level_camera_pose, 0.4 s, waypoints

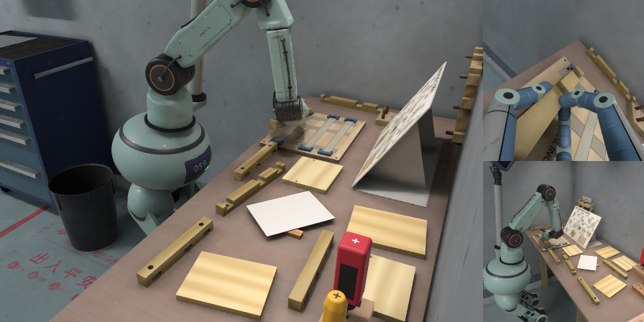R 181 555 1340, 21 42 88, 98 -11 -18, 10, tips 0 -27 147, 1 1 135, -9 7 139. Base. Camera 620, -1 48 87, 100 2 0
R545639585521542588598489482010t500500500i500500500m500500500 B500500500

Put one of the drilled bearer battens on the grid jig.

R547641587518550585598488486000t500528488i494497498m514491493
